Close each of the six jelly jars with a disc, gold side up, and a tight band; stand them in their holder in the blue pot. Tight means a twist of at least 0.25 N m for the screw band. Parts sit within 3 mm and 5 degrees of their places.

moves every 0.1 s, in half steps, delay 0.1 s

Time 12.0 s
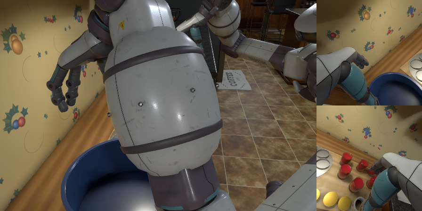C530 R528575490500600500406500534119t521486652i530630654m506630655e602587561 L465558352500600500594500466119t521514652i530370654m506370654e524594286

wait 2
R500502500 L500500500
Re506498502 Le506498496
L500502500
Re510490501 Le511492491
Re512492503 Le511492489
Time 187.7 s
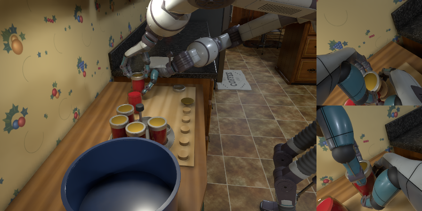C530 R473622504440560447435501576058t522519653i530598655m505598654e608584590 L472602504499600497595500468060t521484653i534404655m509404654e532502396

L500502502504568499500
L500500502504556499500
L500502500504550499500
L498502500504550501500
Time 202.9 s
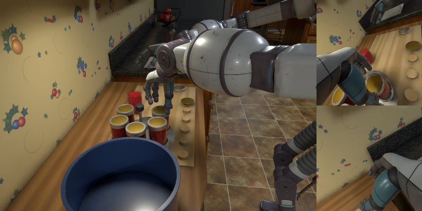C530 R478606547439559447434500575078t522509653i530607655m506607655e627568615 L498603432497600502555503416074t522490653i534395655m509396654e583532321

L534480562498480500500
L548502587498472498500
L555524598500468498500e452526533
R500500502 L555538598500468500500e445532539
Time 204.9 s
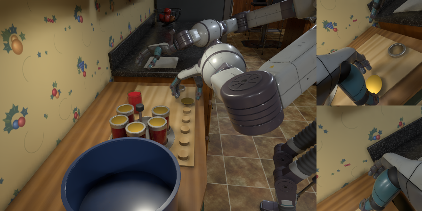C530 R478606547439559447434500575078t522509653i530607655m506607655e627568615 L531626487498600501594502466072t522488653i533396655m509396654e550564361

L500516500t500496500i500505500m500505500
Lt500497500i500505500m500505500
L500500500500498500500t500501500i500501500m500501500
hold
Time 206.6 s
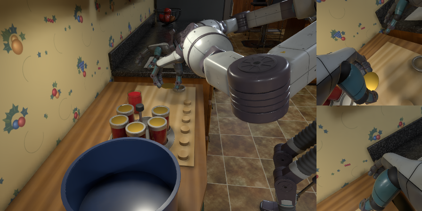C530 R478606547439559447434500575078t522509653i530607655m506607655e627568615 L505606481498600501591502459058t522483654i533405655m509404655e550552356

L387482471502508500500e498478498
L385496473502510500500e495488503
L391508476502510500500e492498509
L408512479500508502500e492502511
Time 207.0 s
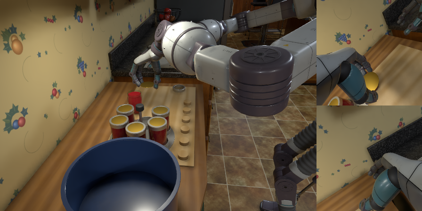C530 R478606547439559447434500575078t522509653i530607655m506607655e627568615 L482603476499600501588501453058t522483654i533405655m509404655e549548355

L432510485e492502511
L465506492502502502500
L488504496
hold
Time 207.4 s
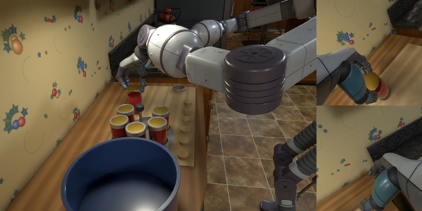C530 R478606547439559447434500575078t522509653i530607655m506607655e627568615 L470605474499600501587502450058t522483654i533405655m509404655e548548358

hold
hold
hold
L500512502
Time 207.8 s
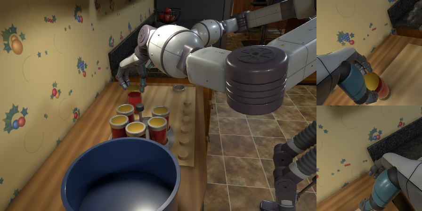C530 R478606547439559447434500575078t522509653i530607655m506607655e627568615 L470604473498600502587502450058t522483654i533405655m509404655e548548357

L500522502
L500530500
L500526500
L500516500
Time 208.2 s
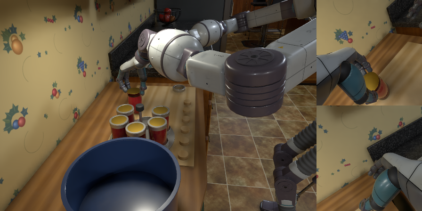C530 R478606547439559447434500575078t522509653i530607655m506607655e627568615 L470609473498600502587502450058t522483654i533405655m509404655e548550357

hold
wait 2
L500500500500502500500t500499500
L500500500500504500500
L500500500500506500500t500501500i500499500m500499500
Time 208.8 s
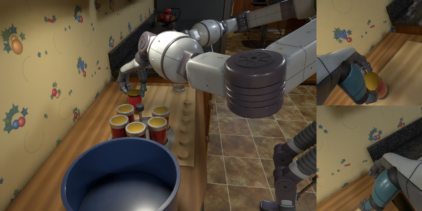C530 R478606547439559447434500575078t522509653i530607655m506607655e627568615 L470610474498600502587502450058t522483654i533405655m509404655e548551358

L500498500500506500500
L500488500t500502500i500498500m500498500
L500478500
L500468500t500503500i500495500m500496500
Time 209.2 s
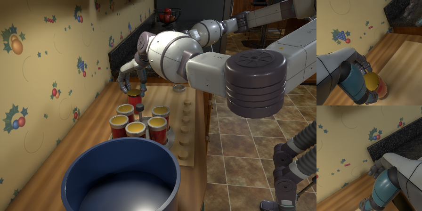C530 R478606547439559447434500575078t522509653i530607655m506607655e627568615 L470609474498600502585502447060t522484654i534404655m509403655e548550357

L504466503t500506500i500492500m500493500
L521474522t500506500i500492500m500492500
L543490544t500504500e489498516
L566506568e483506528
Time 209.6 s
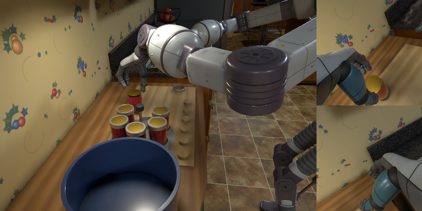C530 R478606547439559447434500575078t522509653i530607655m506607655e627568615 L471603475498600502585502447073t521489654i534396655m509396655e548549357

L580514582498498500500e479514539
L587526587e476526549
L586530589e475530555
L585538585498498498500e476536559
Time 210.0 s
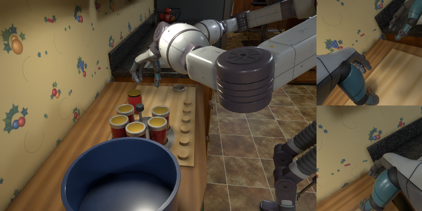C530 R478605547439559447434500575078t522509653i530607655m506607655e627568615 L487605490498600501585502448076t521490654i534394655m509394655e544551364

L583538585e477538565
L583542585e478540569
L583544585500498498500e480542574
L581540585e483542578
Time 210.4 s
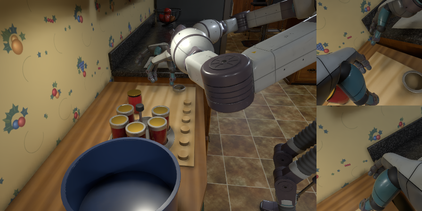C530 R478606547439559447434500575078t522509653i530607655m506607655e627568615 L504614507499600501586501449076t521490654i534394655m509394655e540559377

L580540580498498500500e486542581
L566534566e490536571
L549524549e493526554
L526514527
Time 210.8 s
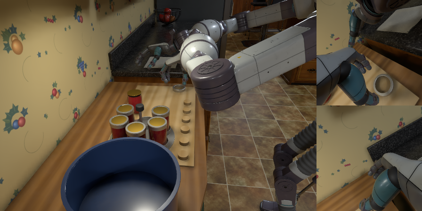C530 R478606547439559447434500575078t522509653i530607655m506607655e627568615 L520621523500600500587500450076t521490654i534394655m509394655e537567393

L511506510500500498500
hold
hold
L498522498t500499500i500501500m500502500
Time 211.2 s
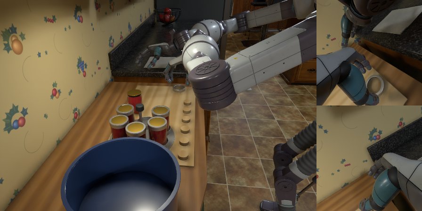C530 R478606547439559447434500575078t522509653i530607655m506607655e627568615 L524623526500600500587500450076t521490654i534394655m509394655e537569397

L496540497t500495500i500504500m500505500
L498544498
L498526500i500504500m500505500
L500514500500502500500t500497500i500505500m500505500
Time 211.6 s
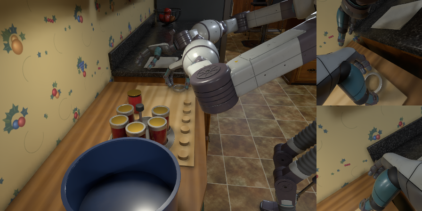C530 R478606547439559447434500575078t522509653i530607655m506607655e627568615 L523629526500600500587499450069t522487654i534397655m509398655e538572396

L500506500500504500500t500497500m500505500
L500500500t500497500i500505500m500505500
Lt500501500i500505500m501500500
Lt500494499i500503499m500503499
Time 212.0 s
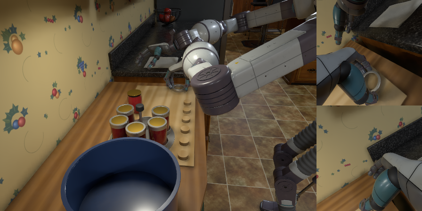C530 R478606547439559447434500575078t522509653i530607655m506607655e627568615 L523631526501600500586499449063t522485654i534402655m509402655e538573396

Lt501486498i500504499m500506498
L500494500t501479498i499507499m500509498
L497470495t501481498i499508499e495480493
L488442488t501480498i499511499m500511498e490464486
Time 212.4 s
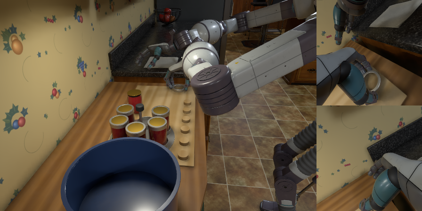C530 R478606547439559447434500575078t522509653i530607655m506607655e627568615 L523630526501600500586499449060t522484653i534402654m509403654e538573396

L467420468e491450466
R501504494 L450418447500500500500e497448447
R501504470 L434414434e501440435
R504510438 L431418430
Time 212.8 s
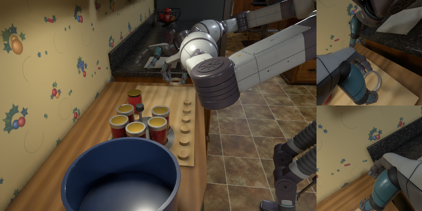C530 R478606547439559447434500575078t522509653i530607655m506607655e627568615 L517617520500600500586500449060t522484653i534403655m509404654e537564390

R508518406e470532463 L429420429
R509522386e461538453 L429426427
R511522376e457540444 L423434424
R511524376e458542438 L420450418
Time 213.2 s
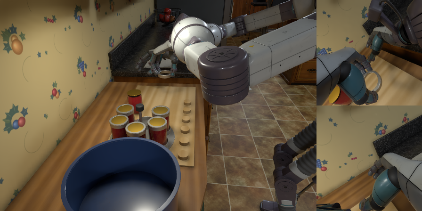C530 R479609530439559447434500575078t522509653i530607655m506607655e621573608 L503600506500600500586500449060t522484653i534403655m509404654e538553377

R511520376e456538434 L415464413
R511524376e457538430 L413480413
R511526376e458540426 L411492412
R509522384e460536426 L413496414
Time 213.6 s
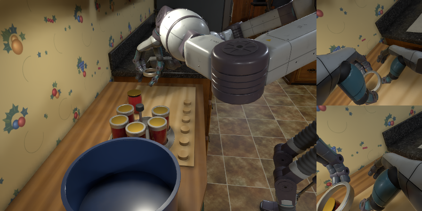C530 R481613505439559447434500575078t522509653i530607655m506607655e612582595 L486593489501600500586499449060t522484653i534403655m509404654e543547365

R508518402e468528436 L429500429
R506512430e478518452 L448500449
R504506462e488508474 L472498473
hold
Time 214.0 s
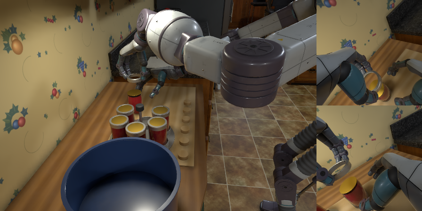C530 R482617485439559447434500575078t522509654i530607655m506607655e605587582 L470592474501600500586499449060t522484653i534403655m509404654e546545359

hold
R500498502
hold
hold
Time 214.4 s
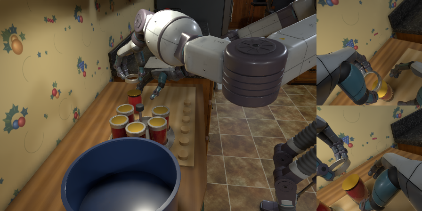C530 R482617483439559447434500575078t522509654i530607655m506607655e605588581 L469592473500600500586500449060t522484653i534403655m509404654e547544358

hold
R498500500
hold
hold
